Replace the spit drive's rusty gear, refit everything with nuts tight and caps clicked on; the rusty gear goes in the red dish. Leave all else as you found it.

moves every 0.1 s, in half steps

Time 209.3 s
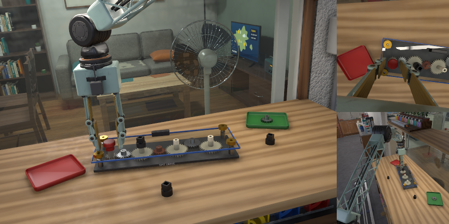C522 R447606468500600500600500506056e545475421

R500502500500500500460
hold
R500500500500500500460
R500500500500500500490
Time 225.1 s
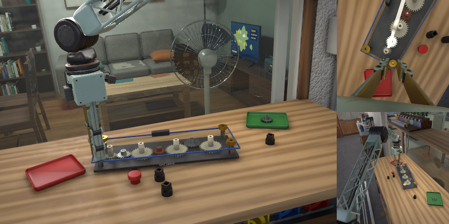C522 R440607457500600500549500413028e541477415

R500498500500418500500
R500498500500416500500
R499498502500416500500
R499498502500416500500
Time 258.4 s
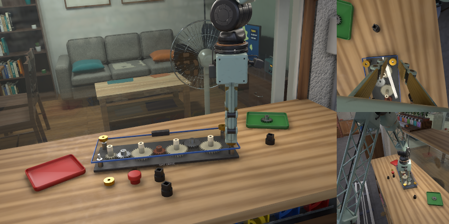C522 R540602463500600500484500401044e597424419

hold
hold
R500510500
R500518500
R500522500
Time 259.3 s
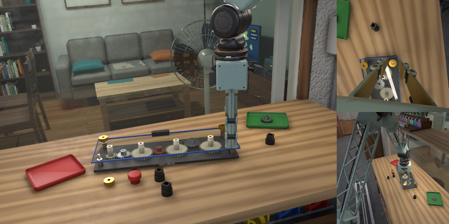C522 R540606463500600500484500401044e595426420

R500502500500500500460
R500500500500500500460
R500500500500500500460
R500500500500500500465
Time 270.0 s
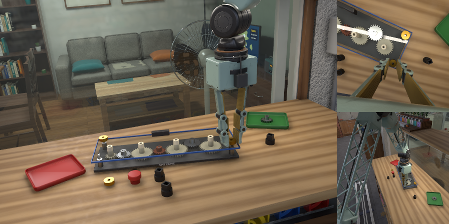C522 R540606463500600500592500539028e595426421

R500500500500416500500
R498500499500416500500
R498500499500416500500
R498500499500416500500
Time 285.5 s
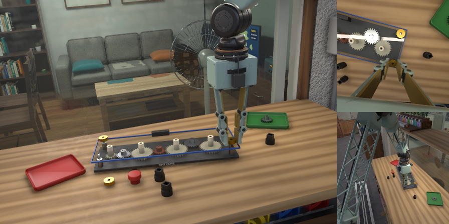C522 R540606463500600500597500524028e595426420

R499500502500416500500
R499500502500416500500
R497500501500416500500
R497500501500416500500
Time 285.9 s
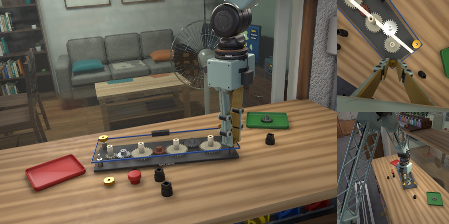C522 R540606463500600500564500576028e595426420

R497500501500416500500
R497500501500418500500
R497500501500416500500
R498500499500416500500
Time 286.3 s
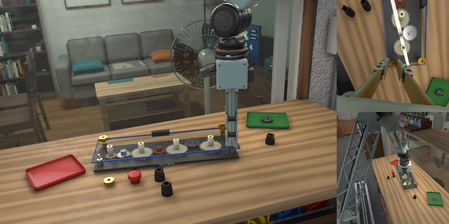C522 R541606463500600500508500600028e595426420

R498500499500416500500
R498500499500418500500
R498500499500416500500
R498500499500416500500
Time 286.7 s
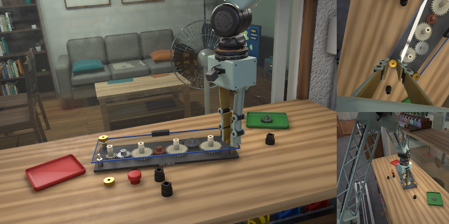C522 R540606463500600500449500586028e595426420

R498500499500416500500
R498500499500416500500
R498500499500416500500
R498500499500416500500
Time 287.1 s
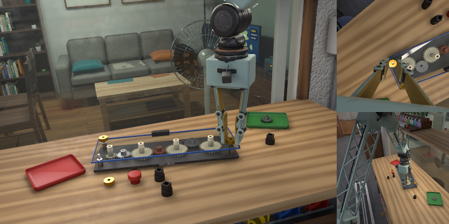C522 R540606463500600500408500540028e595426420

R498500499500416500500
R498500499500418500500
R498500499500418500500
R499500497500416500500
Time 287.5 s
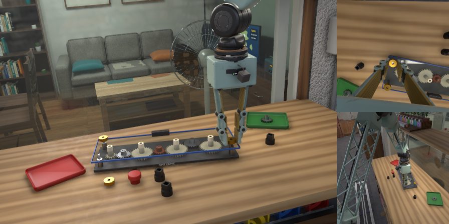C522 R540606463500600501402500480028e595426420

R499500497500416500500
R501498498498438499500
R500494500498472499500
R500494500
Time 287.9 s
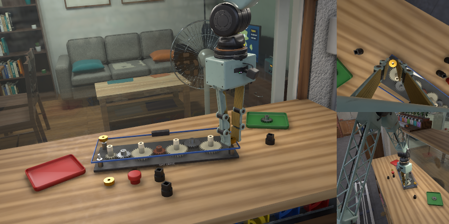C522 R540605463501600500416501446028e595425420

hold
hold
R500492500
R501484498499506502500
R506480502499532502500
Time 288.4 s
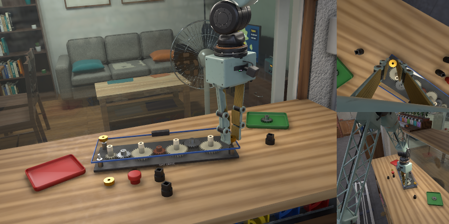C522 R540603463500600500415500448028e596424419

R514484505500562500500
R523490509500578500500
R529494510501580498500
R535496512501580498500
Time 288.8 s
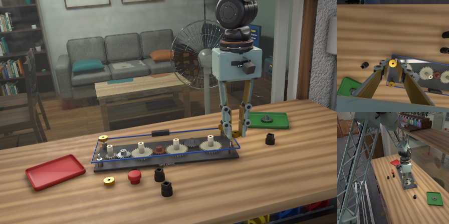C522 R545601464500600500400500497028e600422419

R538498512498580499500
R540500513500580500500
R539502515501580498500
R540508513499580497500
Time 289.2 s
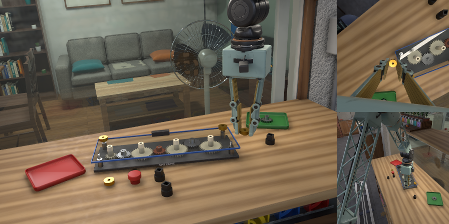C522 R553601467499600500416499554028e605421421

R535516512499580497500
R529524510501580498500
R523528509501580498500
R518530505501580498500
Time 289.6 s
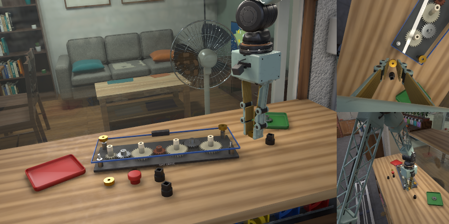C522 R559605469500600500460500592028e606422425

R512530504500580500500
R506528502500580500500
R503524502500580500500
R502518501501580498500
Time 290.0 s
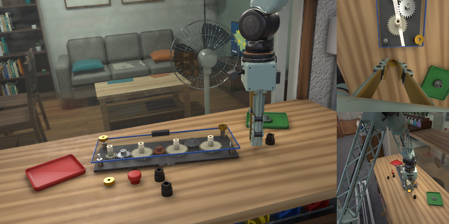C522 R561611470500600500518500598028e604425428

R503516499501576498500
R501520498500548500500
R500522500
R500518500
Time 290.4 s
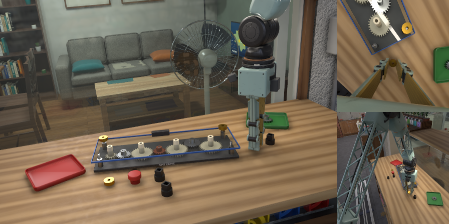C522 R561616470500600500551500586028e601427431

R500510500502502501515
hold
R500500500500500500500
hold
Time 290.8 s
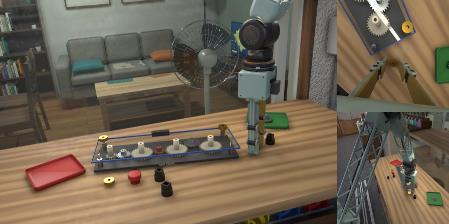C522 R561617470500600500552500585044e601428431

hold
hold
R500482500
R500460500
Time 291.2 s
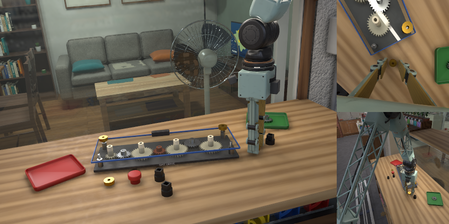C522 R561616470500600500552500585043e601427431

R501438498
R499436502500506500500
R495454504500532500500
R490476510500560500500
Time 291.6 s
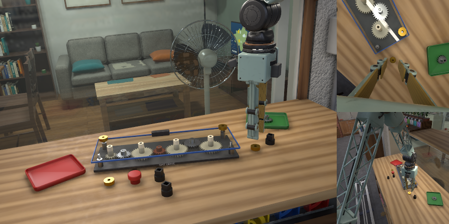C522 R561604470500600501560500580044e608421424

R484492516498574499500
R480494518498578499500
R475494522500578500500
R471494524500578500500
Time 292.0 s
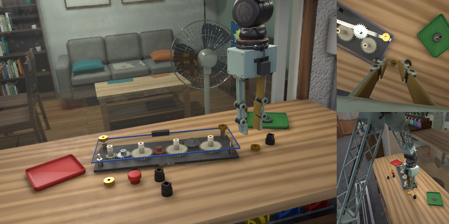C522 R557602474500600500593500536043e606422425

R473494525500576500500
R472496527502576501500
R470496526502578501500
R470498526502578501500
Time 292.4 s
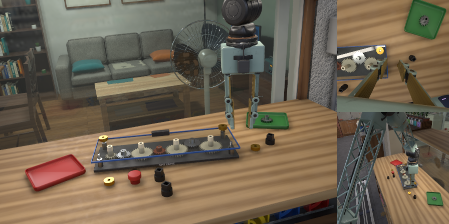C522 R551601479501600500598499480043e603425428

R469500527502576501500
R472502527502576501500
R473504525501576503500
R474504523501578503500
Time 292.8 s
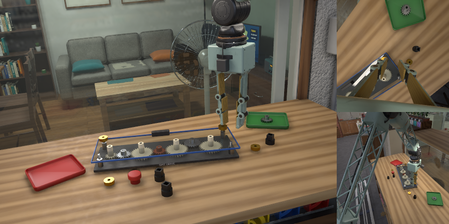C522 R545601485501600499572499430044e600428431

R476504520502578501500
R476504520502578501500
R481502516502576501500
R486494513502576501500
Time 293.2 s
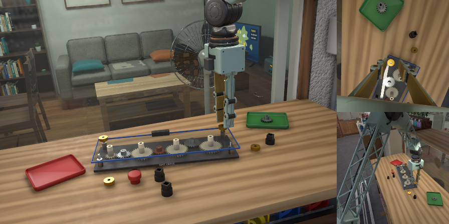C522 R540602489500600500522500402044e598431433

R493496507502576501500
R495498504502572501500
R499504502500546500500
R500508500500516500500
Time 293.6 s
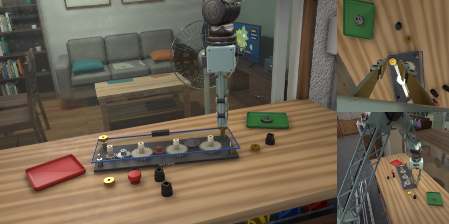C522 R539601490500600500474500403043e597431434

R500508500
R500504500
R500502500
hold
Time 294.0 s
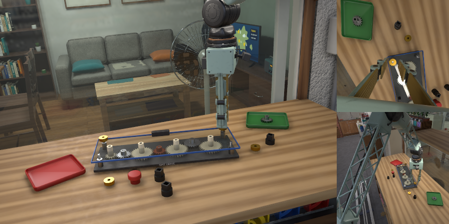C522 R539603490500600500474500404044e597432434

hold
hold
hold
R500508500
R500516500
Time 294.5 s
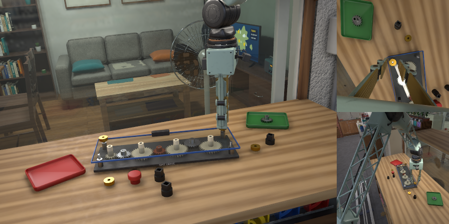C522 R539604490500600500474500403044e596432434

R500518500
R500514500
R500510500
R500508500
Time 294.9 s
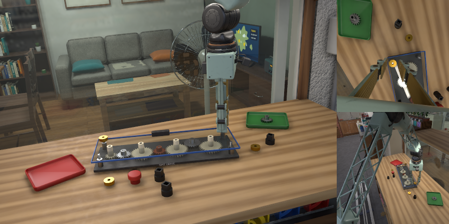C522 R539607490500600500474500403043e595434435

hold
hold
R500498500500500500460
R500500500500500500460
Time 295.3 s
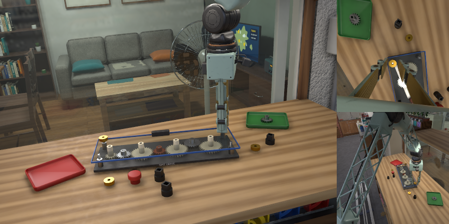C522 R539607490500600500474500403036e595434436

R500500500500500500460
R500500500500500500471
hold
hold
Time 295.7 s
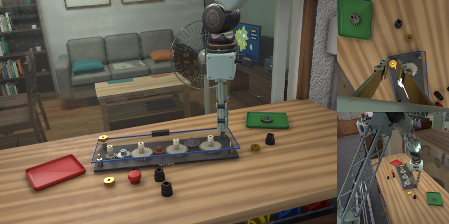C522 R539607490500600500474500404026e595434436

hold
hold
R500500500500466500500
R500500500500432500500
R500500500500416500500
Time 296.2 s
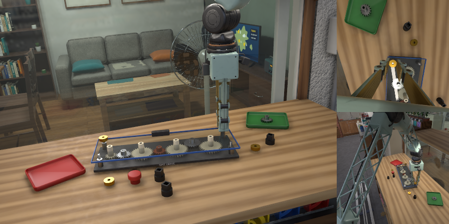C522 R539607490500600500506500400026e595434436

R500500500500416500500
R500500500500416500500
R500500500500416500500
R500500500500416500500
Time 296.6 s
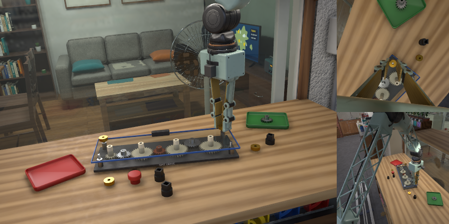C522 R539607490500600500563500422026e595434435

R500500500500418500500
R500500500500418500500
R500500500500416500500
R500500500500416500500
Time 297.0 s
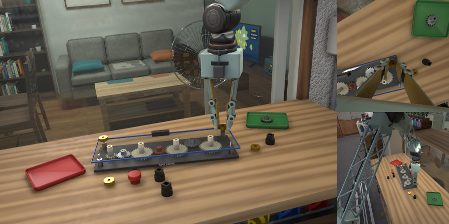C522 R539607490500600500596500473026e595434435

R500500500500416500500
R500500500500416500500
R500500500500416500500
R500500500500416500500
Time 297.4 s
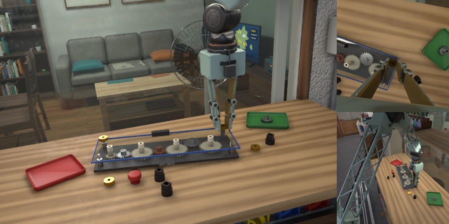C522 R539607490500600500594500534026e595434435

R500500500500418500500
R500500500500416500500
R500500500500416500500
R500500500500416500500
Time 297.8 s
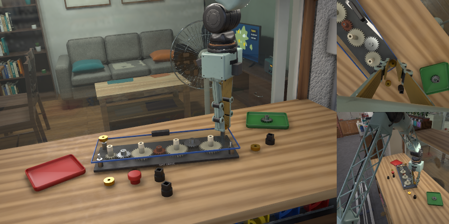C522 R539606490500600500557500582026e595434436

R500500500500418500500
R500500500500416500500
R500500500500416500500
R500500500500416500500
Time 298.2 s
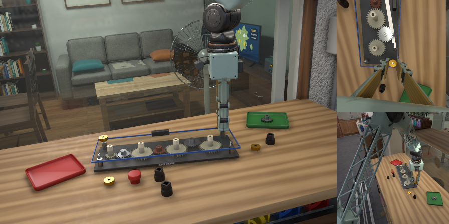C522 R539606490500600500499500600026e595434436

R500500500500416500500
R500500500500416500500
R500500500500416500500
R500500500500418500500
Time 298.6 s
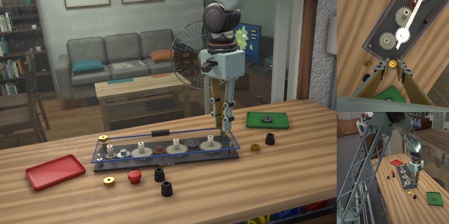C522 R539606490500600500441500581026e595434436

R500500500500416500500
R500500500500416500500
R500500500500416500500
R500500500500416500500
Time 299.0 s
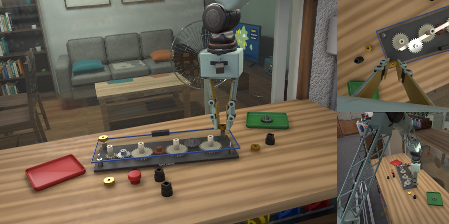C522 R539606490500600500405500531026e595434436

R500500500500416500500
R500500500500418500500
R500500500500416500500
R500500500500420500510
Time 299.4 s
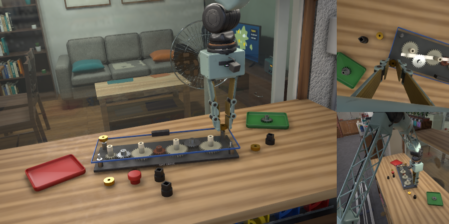C522 R539606490500600500404500470026e595434436

R500500500500448500500
R500500500500480500500
hold
R500500500500504500500
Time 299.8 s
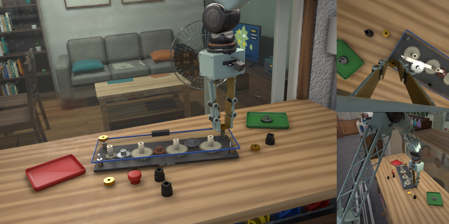C522 R539606490500600500410500456037e595434436

R500500500500532500500
R500500500500564500500
R500500500500580500500
R500500500500584500500
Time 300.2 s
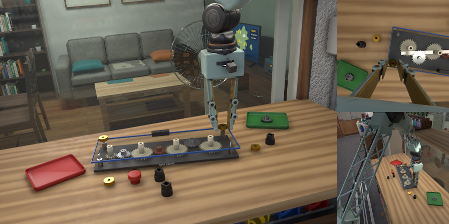C522 R539606490500600500400500500037e595434436

R500500500500584500500
R500500500500584500500
R500500500500584500500
R500500500500584500500
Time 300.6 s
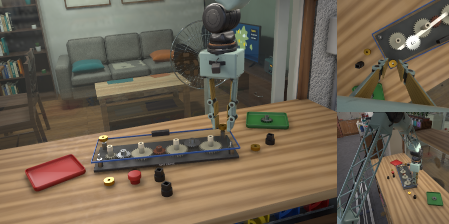C522 R539606490500600500419500558037e595434436

R500500500500584500500
R500500500500582500500
R500500500500582500500
R500500500500584500500
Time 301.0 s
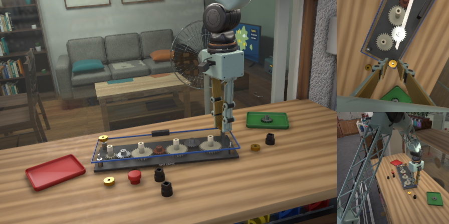C522 R539606490500600500468500595037e595434436

R500500500500584500500
R500500500500584500500
R500500500500584500500
R500500500500584500500
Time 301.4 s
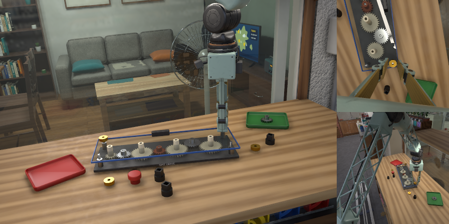C522 R539606490500600500529500596037e595434436

R500500500500582500500
R500500500500584500500
R501500498500584500500
R501500498500584500500
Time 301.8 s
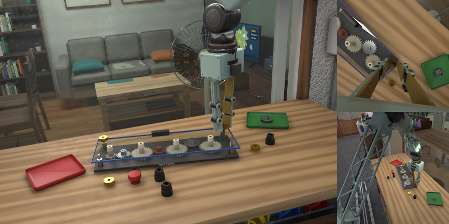C522 R539606490500600500579500561037e595434435

R500500500500582500500
R500500500500582500500
R500500500500584500500
R498500499500584500500
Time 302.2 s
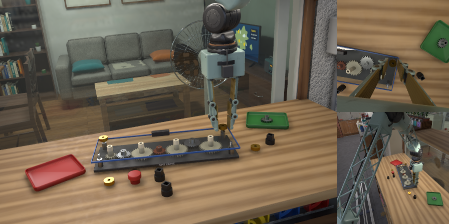C522 R539606490500600501600500504037e595433435

R500500500499584502500
R500500500499584502500
R500500500500582500500
R498500499500582500500
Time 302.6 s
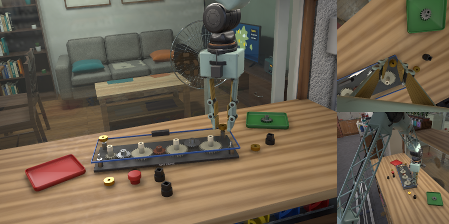C522 R539606490500600500584500446037e595434435

R500500500500584500500
R502500501500584500500
R500500500500584500500
R500500500500584500500
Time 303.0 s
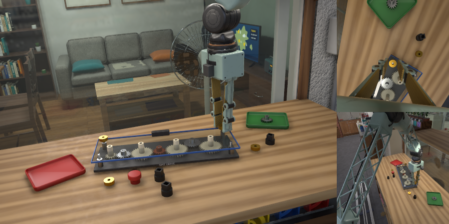C522 R539606490500600500536500407037e595434435

R500500500500564500500
R500500500500532500500
R500500500
hold
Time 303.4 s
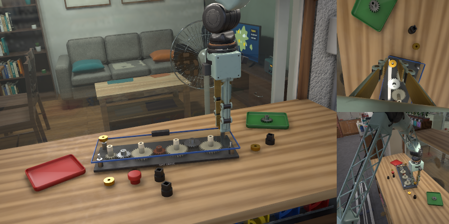C522 R539606490500600500515500401037e595434435

R499500502500498500463
R500500500
hold
hold
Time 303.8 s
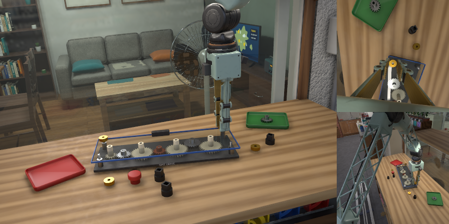C522 R539606490500600500515500401028e595434435

hold
hold
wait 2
R500500500500466500500
R500500500500432500500
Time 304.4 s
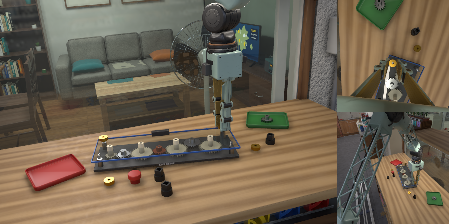C522 R539606490500600500531500405028e595434435

R500500500500416500500
R500500500500416500500
R500500500500416500500
R500500500500416500500
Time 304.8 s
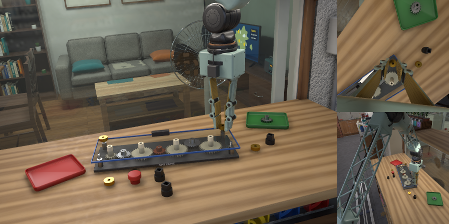C522 R539606490500600500581500441028e595434435

R500500500500416500500
R500500500500418500500
R500500500500416500500
R500500500500416500500
